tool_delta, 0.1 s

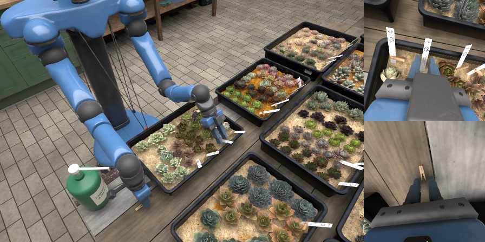R -170 822 332, 8 99 -11, -63 13 77, 23. L 149 771 585, 42 79 -45, -73 0 -68, 24. Camera 839, -2 74 67, 100 3 0

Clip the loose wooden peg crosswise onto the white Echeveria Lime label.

R500500500500500500486 L500500501
